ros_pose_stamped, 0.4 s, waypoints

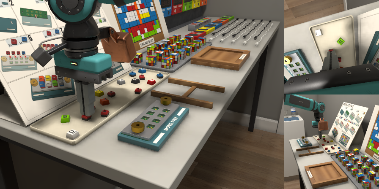R 521 601 28, 0 0 -100, 91 41 0, 3. Camera 20 819 293, 74 -54 -40, -59 -81 -1
pose: {position: {x: 0.5209, y: 0.6014, z: 0.0280}, orientation: {x: 0.543, y: 0.840, z: -0.002, w: 0.001}}
gripper: {position: 0.0027}

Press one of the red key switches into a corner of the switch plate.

pose: {position: {x: 0.4952, y: 0.5830, z: 0.0680}, orientation: {x: 0.540, y: 0.841, z: 0.000, w: 0.001}}
gripper: {position: 0.0000}
